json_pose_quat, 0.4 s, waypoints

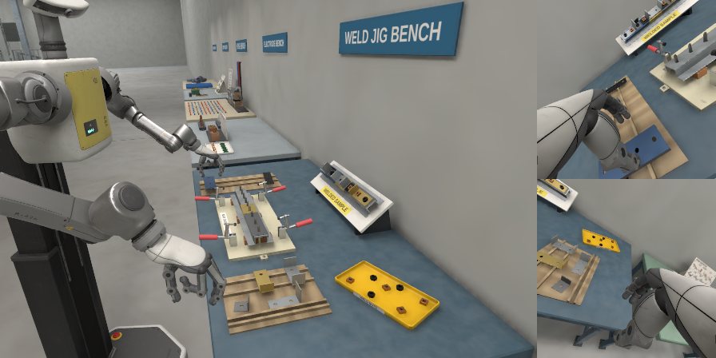R 489 -500 187, 0 0 -100, 100 -9 0, 58, tips 13 14 134, 25 88 136, 6 88 136, -11 44 71. L 388 511 82, 0 0 -100, -98 -21 0, 66, tips 12 -10 134, 26 -92 136, 7 -92 136, -11 -44 71. Base. Camera 633 -1065 649, 2 93 -36, 100 -3 -3
{"right": {"position": [0.489, -0.500, 0.187], "rotation": [0.001, -0.738, -0.675, -0.002], "gripper": 0.058, "thumb": [0.013, 0.014, 0.134], "index": [0.025, 0.088, 0.136], "middle": [0.006, 0.088, 0.136], "ring": [-0.011, 0.044, 0.071]}, "left": {"position": [0.388, 0.511, 0.082], "rotation": [0.000, 0.777, -0.629, 0.003], "gripper": 0.066, "thumb": [0.012, -0.010, 0.134], "index": [0.026, -0.092, 0.136], "middle": [0.007, -0.092, 0.136], "ring": [-0.011, -0.044, 0.071]}, "base": [0.000, 0.000, 0.000]}

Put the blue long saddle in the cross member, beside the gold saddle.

{"right": {"thumb": [0.012, 0.014, 0.134], "middle": [0.006, 0.089, 0.136]}, "left": {"position": [0.370, 0.546, 0.063], "rotation": [-0.001, 0.778, -0.628, 0.002], "ring": [-0.011, -0.044, 0.070]}}
